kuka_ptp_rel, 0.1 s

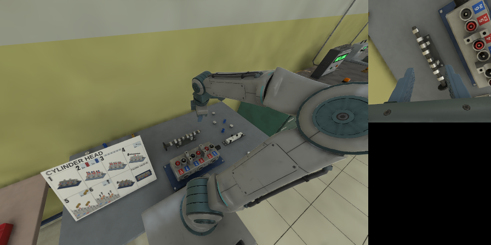R joints -58 -31 -67 125 -42 58 -56, 385 -198 347, 23 -16 -96, -88 38 -27, 46. Torso joints 604. Base. Head -29 45. Camera -5 110 779, 62 -35 -70, -49 -87 0

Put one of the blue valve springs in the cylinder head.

PTP_REL {A1 3.90, A2 3.23, A3 4.89, A4 -0.95, A5 2.28, A6 -1.62, A7 1.88}
SET_torso({t1 1.2})
